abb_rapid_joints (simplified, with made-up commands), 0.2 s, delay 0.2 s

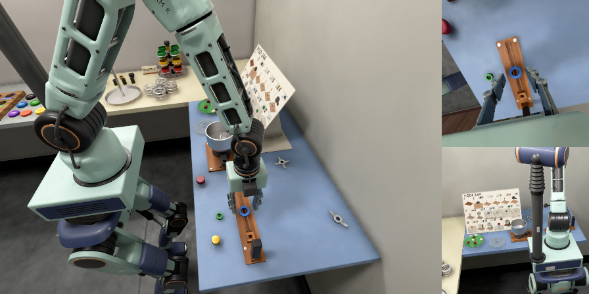R joints 9 33 -6 125 8 22 -112, 408 -94 853, 0 0 -100, 100 0 0, 56. Torso joints 387. Base. Camera 320 -415 1435, 6 71 -70, 99 -14 -5
MoveAbsJ [8.8,33.3,-5.8,124.7,8.2,22.2,-111.5], v10, fine, tool0;
g_MoveTo 56.2;
Set_torso [386.9];
Set_base [0.0,0.0,0.0];

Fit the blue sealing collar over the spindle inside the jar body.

MoveAbsJ [9.5,36.1,-4.9,124.5,8.5,19.6,-111.7], v60, fine, tool0;
Set_base [-0.1,0.0,0.0];
